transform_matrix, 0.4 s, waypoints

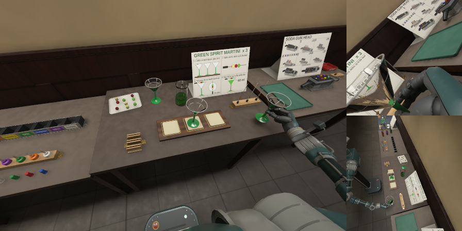R 450 -630 925, 87 47 -14, 48 -88 0, 6, tips 14 34 124, 24 55 126, 6 56 126, -10 41 57, -21 41 52. Base. Head -13 49. Camera 126 -24 1414, 64 -14 -76, -22 -98 0
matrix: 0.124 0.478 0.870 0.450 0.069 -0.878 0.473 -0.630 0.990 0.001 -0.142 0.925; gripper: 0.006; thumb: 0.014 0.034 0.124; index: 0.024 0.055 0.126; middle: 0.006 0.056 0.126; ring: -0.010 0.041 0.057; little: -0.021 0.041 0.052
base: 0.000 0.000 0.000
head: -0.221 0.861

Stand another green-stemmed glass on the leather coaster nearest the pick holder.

matrix: 0.122 0.426 0.897 0.473 0.059 -0.905 0.422 -0.536 0.991 0.002 -0.136 0.933; gripper: 0.000; thumb: 0.017 0.047 0.121; index: 0.022 0.048 0.123; middle: 0.005 0.050 0.123; ring: -0.010 0.042 0.056; little: -0.021 0.042 0.051
head: -0.223 0.860
